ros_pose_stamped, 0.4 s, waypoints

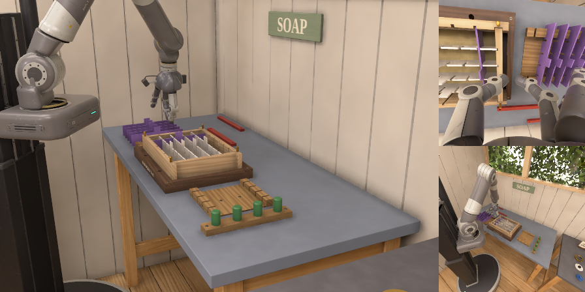R 324 375 144, -7 9 -99, -59 80 11, 13, tips 0 -19 175, 30 119 162, 0 17 178, -30 122 159. Base. Camera 886 -1234 575, -21 93 -31, 98 22 -2
pose: {position: {x: 0.3243, y: 0.3749, z: 0.1445}, orientation: {x: 0.309, y: -0.949, z: -0.052, w: 0.019}}
gripper: {position: 0.0133}
thumb: {thumb_x: 0.0000, thumb_y: -0.0193, thumb_z: 0.1755}
index: {index_x: 0.0303, index_y: 0.1185, index_z: 0.1624}
middle: {middle_x: 0.0000, middle_y: 0.0173, middle_z: 0.1782}
ring: {ring_x: -0.0303, ring_y: 0.1221, ring_z: 0.1594}
base: {forward: 0.0000, left: 0.0000, turn_left: 0.000}

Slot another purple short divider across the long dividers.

pose: {position: {x: 0.2566, y: 0.4457, z: 0.1256}, orientation: {x: 0.310, y: -0.949, z: -0.053, w: 0.019}}
gripper: {position: 0.0135}
thumb: {thumb_x: 0.0000, thumb_y: -0.0198, thumb_z: 0.1754}
index: {index_x: 0.0303, index_y: 0.1239, index_z: 0.1576}
middle: {middle_x: 0.0000, middle_y: 0.0175, middle_z: 0.1782}
ring: {ring_x: -0.0303, ring_y: 0.1232, ring_z: 0.1579}
base: {forward: -0.0001, left: 0.0000, turn_left: 0.000}
